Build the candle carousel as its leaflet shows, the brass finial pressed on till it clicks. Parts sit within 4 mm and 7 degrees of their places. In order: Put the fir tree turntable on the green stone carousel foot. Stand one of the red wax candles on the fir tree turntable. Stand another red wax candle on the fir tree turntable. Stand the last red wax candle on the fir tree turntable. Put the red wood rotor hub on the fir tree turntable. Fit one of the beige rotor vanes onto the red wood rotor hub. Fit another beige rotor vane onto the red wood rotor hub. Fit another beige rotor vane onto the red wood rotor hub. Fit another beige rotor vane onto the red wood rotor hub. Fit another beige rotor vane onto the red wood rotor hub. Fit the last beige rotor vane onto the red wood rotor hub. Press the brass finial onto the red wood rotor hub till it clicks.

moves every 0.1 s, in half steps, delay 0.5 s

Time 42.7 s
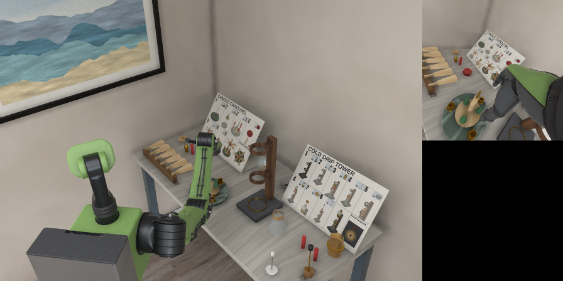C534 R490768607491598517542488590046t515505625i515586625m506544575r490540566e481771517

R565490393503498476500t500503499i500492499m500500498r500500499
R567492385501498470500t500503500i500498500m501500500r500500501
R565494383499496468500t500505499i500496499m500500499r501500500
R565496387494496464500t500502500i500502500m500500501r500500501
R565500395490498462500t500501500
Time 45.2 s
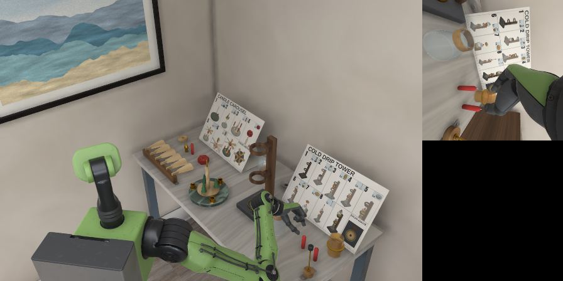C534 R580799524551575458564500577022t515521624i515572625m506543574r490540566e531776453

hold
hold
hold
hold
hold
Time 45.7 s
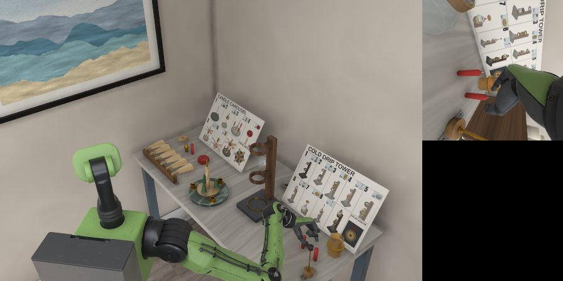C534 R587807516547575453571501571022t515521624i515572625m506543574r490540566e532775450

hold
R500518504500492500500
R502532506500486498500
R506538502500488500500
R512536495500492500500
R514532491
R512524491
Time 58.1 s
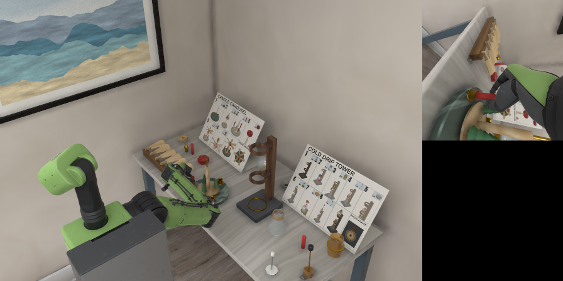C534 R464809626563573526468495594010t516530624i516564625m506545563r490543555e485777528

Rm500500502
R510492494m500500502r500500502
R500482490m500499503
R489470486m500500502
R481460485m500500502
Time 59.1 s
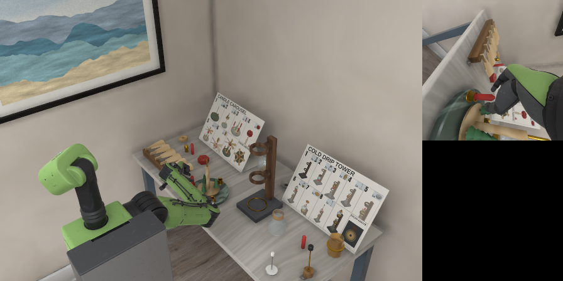C534 R460805624563573526467495594018t515524624i515570625m507543573r490541566e484777529

R486498505498488498500
hold
hold
R512496495500500500500
hold
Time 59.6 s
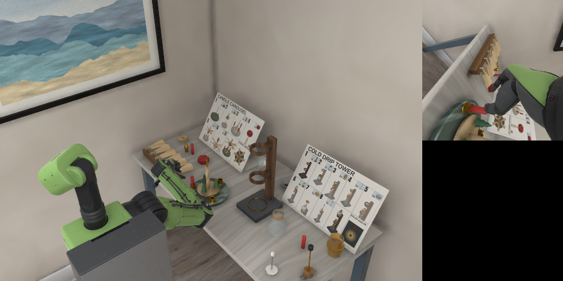C534 R449802626562572532455499589022t515521624i515572625m507543574r490541566e477780531

B505500500
B514500499
B525500498
B535500498
B544500497
B552500496
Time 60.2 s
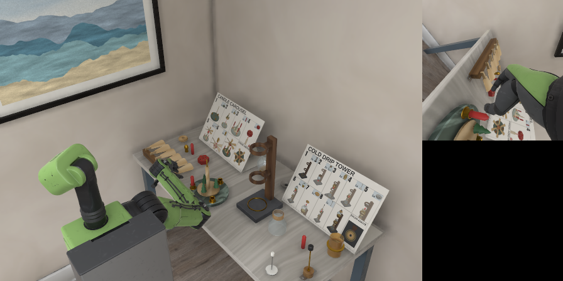C534 R448802627562572533453499589022t515521624i515572625m507543574r490541566e475781532

B559500495
B564500495
B568500494
B569500494
B569500495
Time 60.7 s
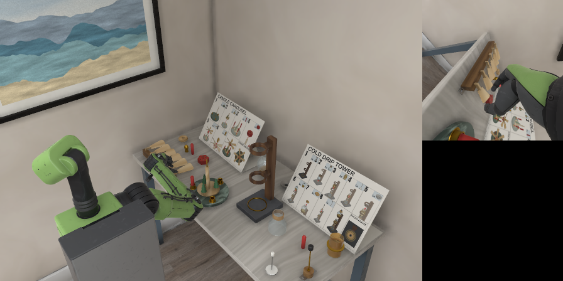C534 R438802642562572532454499589022t515521624i515572625m507543574r490541566e464781547

B566500495
B563499495
B558499495
B551500497
B542500499
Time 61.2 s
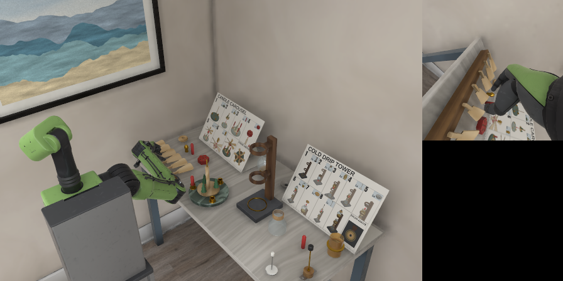C534 R420802671562572531456500590022t515521624i515572625m507543574r490541566e445781574

B533500497
B523500498
B512500499
B503500495
B499500483
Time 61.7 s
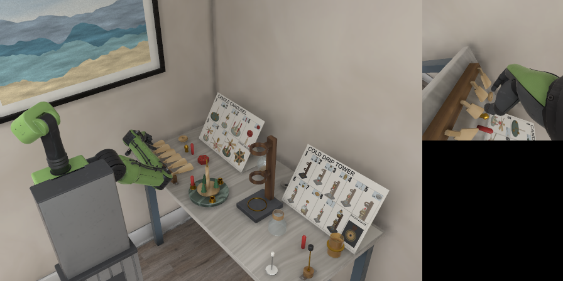C534 R408801692563572530457499590022t515521624i515572625m507543574r490541566e429781598

R502498498 B499500465
B500500449
R502502500 B500500438
R504500498 B500500432
B500500431
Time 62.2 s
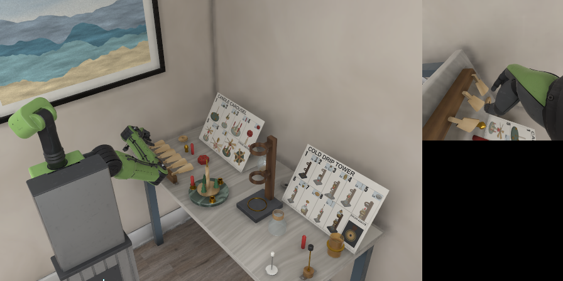C534 R409801697563572529459500591022t515521624i515572625m507543574r490541566e427781602

B500500435
B500500445
R498500500 B500500458
B500500475
R496498500
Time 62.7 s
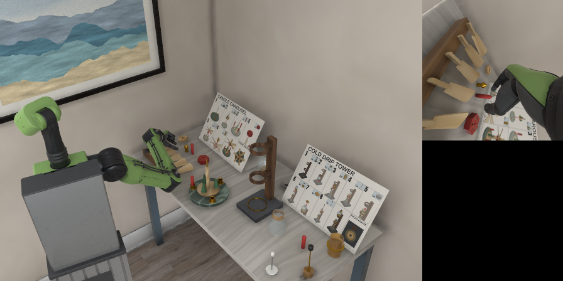C534 R449801683568572514481499598022t515521624i515572625m507543574r490541566e446781586

R496498502
hold
hold
hold
R491496520500502506500
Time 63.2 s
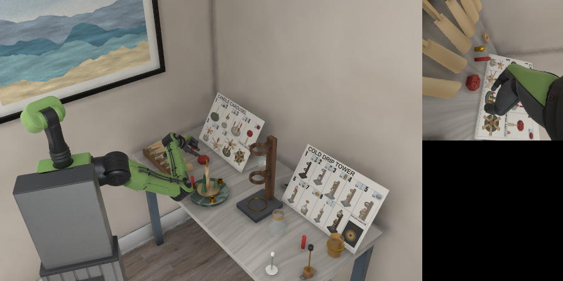C534 R471802671569572505494499600022t515521624i515572625m507543574r490541566e455781574

R480492543499504512500
R473488565499502514500
R470486579499500516500
R468490590499496516500
R464496592499494516500
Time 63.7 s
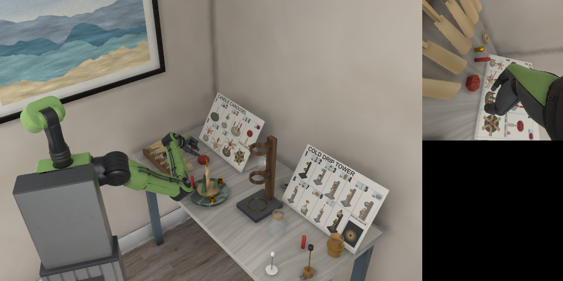C534 R470801672568573505494499600022t515521624i515572625m507543574r490541566e453781577

R462508588501492516500
R466520578501492514500
R476532555500492510500
R488534535500496506500
R497524516
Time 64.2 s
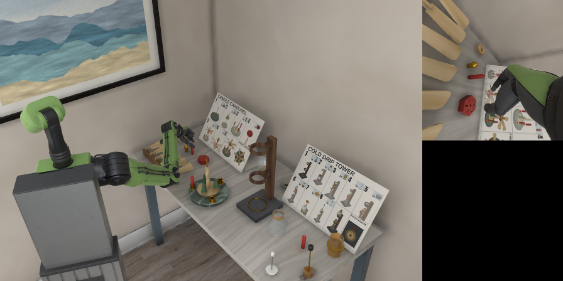C534 R461799693557582503493501600022t515521624i515572625m507543574r490541566e437775597

hold
hold
R498500500500500500500
hold
R500500500
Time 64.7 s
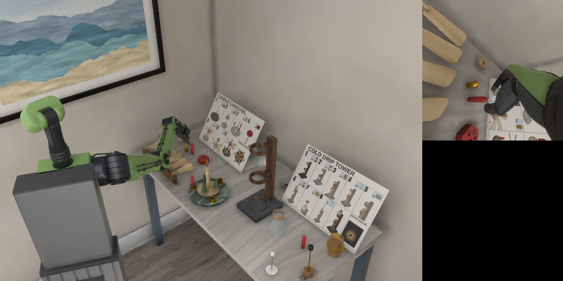C534 R456806706550587505489500599022t515521624i515572625m507543574r490541566e428766608

hold
hold
R500502502
hold
R498502502
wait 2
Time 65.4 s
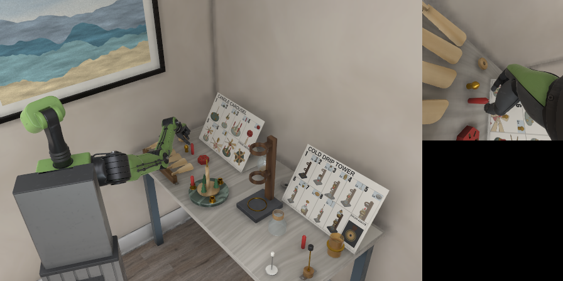C534 R456806706550587506488500599022t515521624i515572625m507543574r490541566e428766608

R504512500
R510524502
R514532501
R516530501t500504500i500496500
R514526501t500505500i500495500
R512520501t500505500i500495500
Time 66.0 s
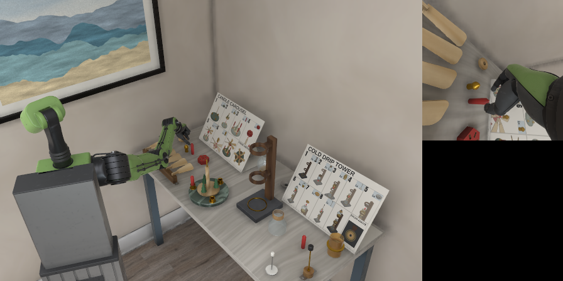C534 R456807707550587506488500599022t515521624i515572625m507543574r490541566e428766608

R506512502t500504500i500495500
Rt500504500i500495500
Ri500495500
Rt500504500i500495500
Rt500504500i501495500
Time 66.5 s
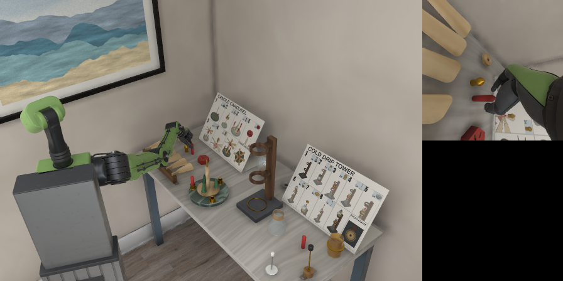C534 R459814707549587506488500599016t515525624i515568625m507543574r490541566e428763609

Rt500504500i501495500
Rt500501500
Rt500503499i500495498m500500499
Rt501508498i501492497m500500497r500500497
Rt501509497
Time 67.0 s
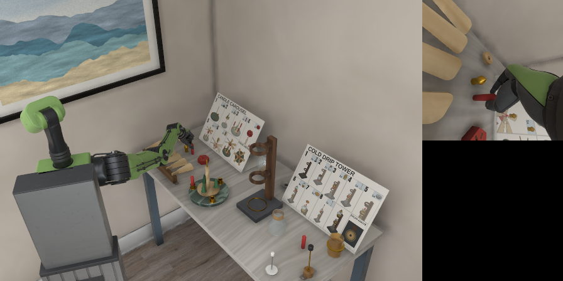C534 R460815707550587506488500599008t515530624i515562626m507543574r490541566e428763610

Rt501510498i501492498m500500497r500500497
Rm500500497r500500497
Rm500500497
R498500500m500500497r500500497
R498500500500498500500
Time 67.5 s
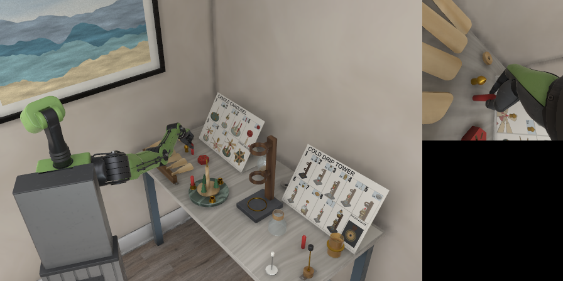C534 R460815707549587506488500599005t515531624i516558625m507544573r490541565e428763610

Rm500500497r500501497
R500500500500500500500
hold
R500490500m500500497r500501498
R500474500500502500500
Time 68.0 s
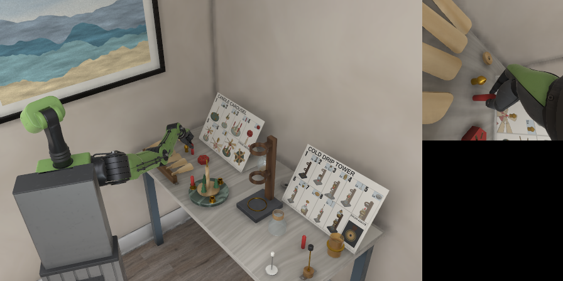C534 R460815707549587506488500599005t515532625i516559626m507544568r490541560e428763610

R500458498500504500500
R502450494500506500500m500501498r500501499
R513448481498510500500
R528448461498518502500
R541452442498526502500
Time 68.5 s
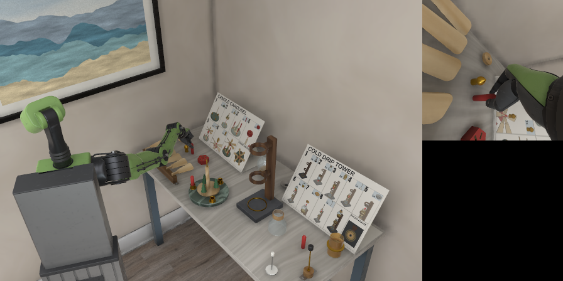C534 R460813707550587506488500599005t515532625i516559626m507544564r490542557e428764609

R551458430500532502500
R555470425502536504500
R555484425504538504500
R551500426502536502500
R547518428500534502500
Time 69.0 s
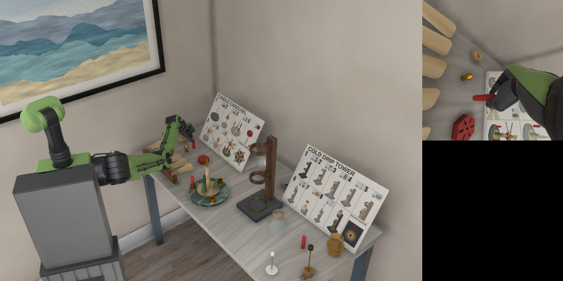C534 R465800700549587499501501600005t515532625i516559626m507545562r490543556e434767605

R537528438500528500500
R528532451498520500500
R515526469498512500500
R507512486498506500500
R502502496
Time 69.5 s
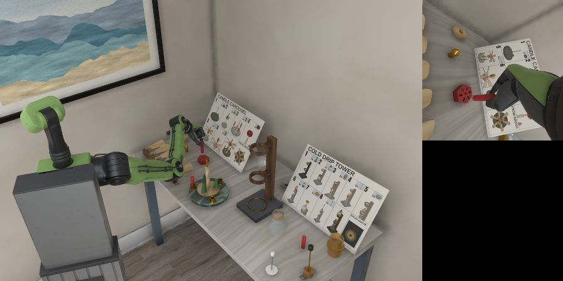C534 R478798680544588486533499594005t515532625i516559626m507545562r490543556e447772593

hold
hold
R498496500
R498484500e498484502
R500468500e500466500
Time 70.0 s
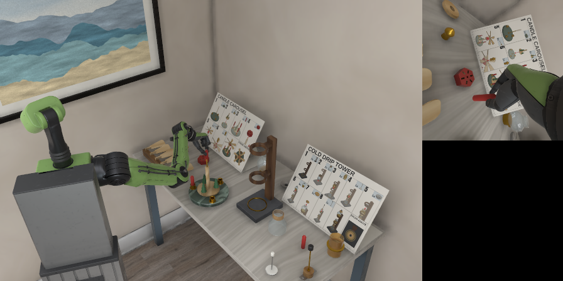C534 R482803673543588480543500590005t515532625i516559626m507545562r490543556e450774588

R500452500e500454502
R500444500e500452502
R500446500e500454502
R500454500e500456500
R500458500e500458500
R500458500e500458500
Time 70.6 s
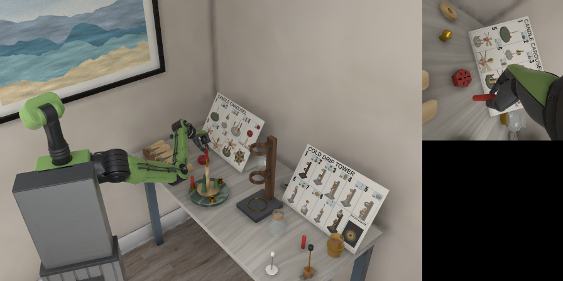C534 R482797673543588480543500590005t515532625i516559626m507545562r490543556e450768588

R498460500e500458500
R498470498e498460496
R500486498
hold
hold
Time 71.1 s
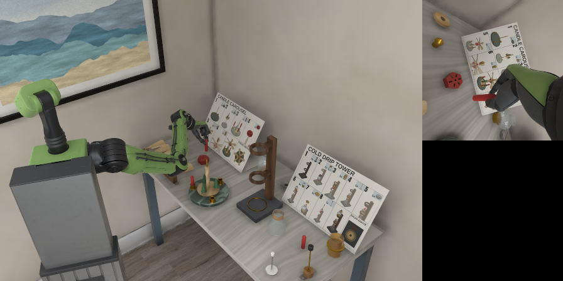C534 R482784673543588480543500590005t515532625i516559626m507545562r490543556e451756588

hold
hold
R509504482500508500500
R520512463500516500500
R532520448500526500500
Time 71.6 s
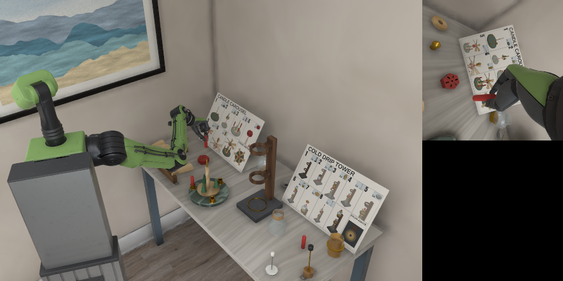C534 R482780673543588480543500590005t515532625i516559626m507545562r490543556e450751588

R535522440500532500500
R535520440500534500500
R531520445500534500500
R528518449500536500500
R526518449500536500500
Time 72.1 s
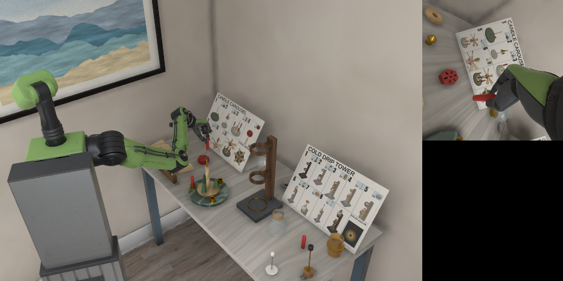C534 R485783666540588475552500585005t515532625i516559626m507545562r490543556e454752584

R526516451500536500500
R524516451498536500500
R520518451498536500500
R518520451498534498500
R514528455496528498500
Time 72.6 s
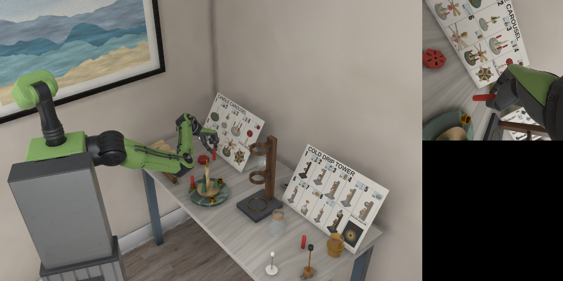C534 R493788651531588465577499564005t515532625i516559626m507545562r490543556e459751579

R512536461496518498500
R505542478498502498500
R500542492500490500500
R498526498500490500500
R498508500500494500500
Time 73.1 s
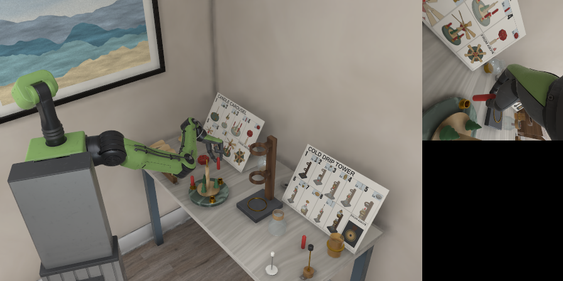C534 R498794639519587455593499538005t515532625i516559626m507545562r490543556e460751577

hold
hold
R500500500
hold
hold
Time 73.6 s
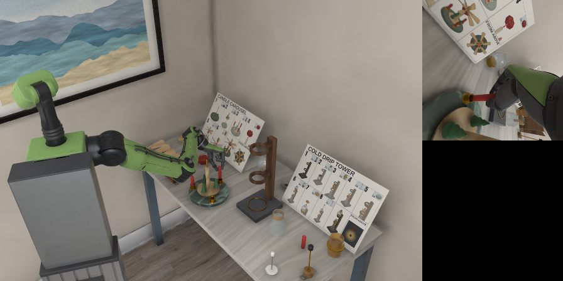C534 R498802636521587455592499540005t515532625i516559626m507545562r490543556e460754573

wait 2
R500506500
R500512500t502509497i501492497
R500514500500498502500
R500514500500494500500
R498516500500492500500
R498516498500490500500
R498518500500488500500
R498520500500488500500
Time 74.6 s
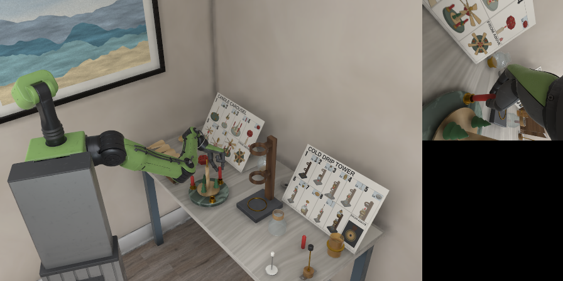C534 R498803636520587455591500541005t516532624i516559626m507545562r490543556e459755573

R498514500
hold
hold
Rt501506498i501494498
Rt500502500i500498500
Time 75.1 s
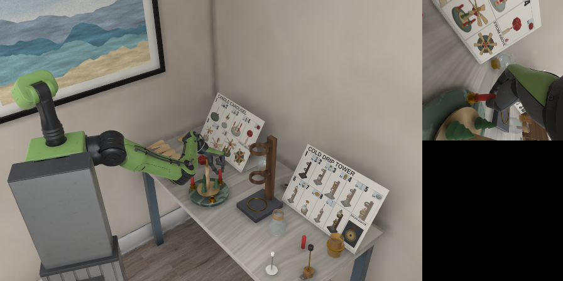C534 R498808636524587457587500549005t516532624i516559625m507545562r490543556e459756570

R500500500t500499500i500501500
Rt500498500i500502500
Rt500497500i500503500
Rt500496500i499504500
Rt500493500i499508500m500499505r500498504
Rt500495500m500499504r500499505
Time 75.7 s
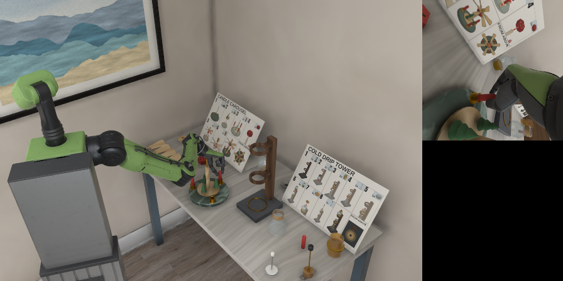C534 R498809636525587458587500550007t516531624i515560626m507545562r490543556e459756570

Rm499499508r500499505
Rm499500504r500499506
hold
Rm500500502r500499504
R498496502m500500502
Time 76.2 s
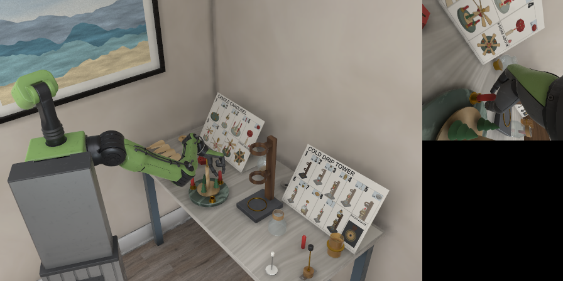C534 R498809636525587458587500550017t516524624i515568626m507544566r490542559e459756570

R492478510500498500500m500500502
R487460519t499498500i500502500m500500502
R479450525504496500500m500500502
R465452526508496500500m500500502
R439462519516496501500t500499500m500500502
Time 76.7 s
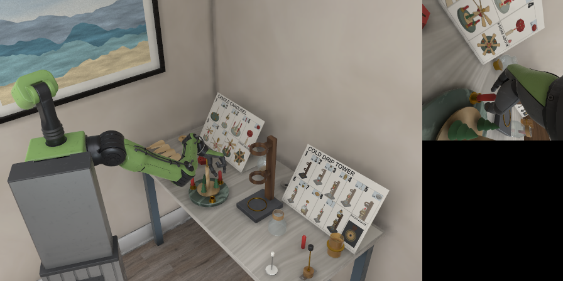C534 R498809636525587458587500550018t515523624i515570626m506543570r490541565e459756570

R412474510526498503500
R402482494534502504500
R401484483536506506500
R409488472537510510500
R414490464535512512500
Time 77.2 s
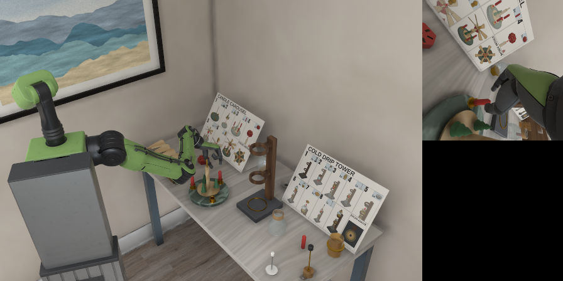C534 R490798642526590464585496553021t515522624i515572626m506543573r490541566e459755571

R422492454535516514500
R429496445533518517500
R437504439529520519500
R443512433525522519500
R453524428519524521500
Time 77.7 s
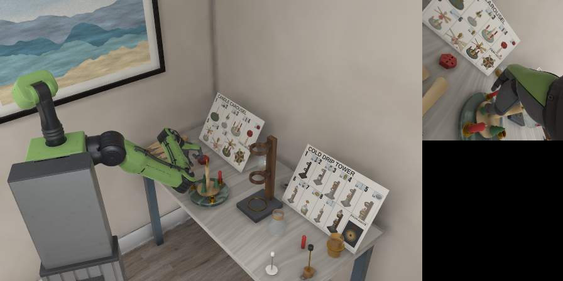C534 R465794638519598494588486545021t515521624i515572626m506543574r490541566e460760560

R461536428515526521500
R471540439509522518500
R480536457503516514500
R489524476
hold
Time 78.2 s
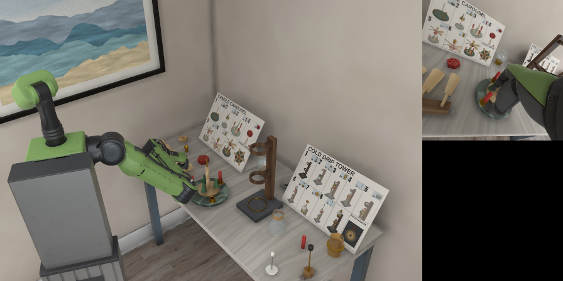C534 R449796622505598517596491525021t515521624i515572626m506543574r490541566e462762546

hold
hold
B501500497
B502500490
R500500500500502500500 B504500478
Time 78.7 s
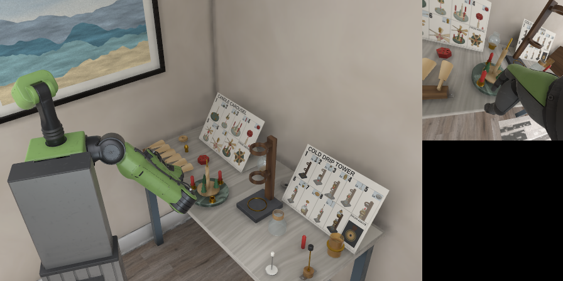C534 R445803612497598521599500513021t515521624i515572626m506543574r490541566e461763537

B506500466
B509500456
B511499446
R500502500 B513499438
B514499431
R502500498 B515499426
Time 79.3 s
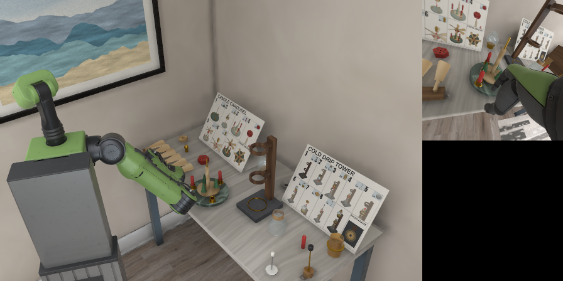C534 R449803610498598521600500508021t515521624i515572626m506543574r490541566e462763533

B516499422
B516499420
B516499419
B516499420
B516499422
